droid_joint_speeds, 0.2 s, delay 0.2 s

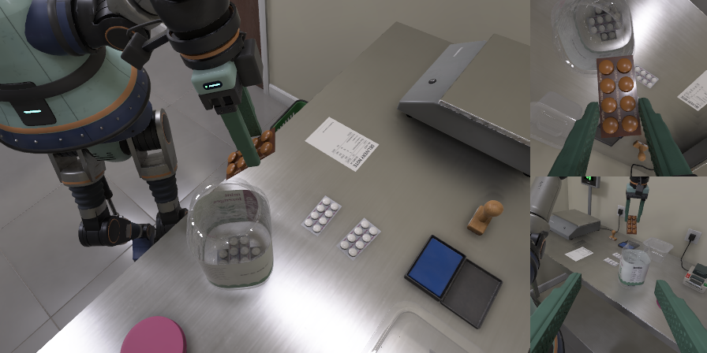R joints 70 33 -3 136 -71 84 19, 257 -62 415, 17 94 -28, 98 -17 5, 80. L joints -13 130 24 83 -64 98 -87, 408 467 319, 8 21 -98, -99 10 -6, 42. Torso joints 366. Camera 694 478 665, -56 0 -83, 7 100 -4

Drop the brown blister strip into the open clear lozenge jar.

[0.00, 0.00, 0.01, 0.00, 0.01, 0.00, 0.00, 0.00, -0.15, 0.15, 0.06, -0.05, 0.00, -0.07, -0.08, 0.59, -0.001]
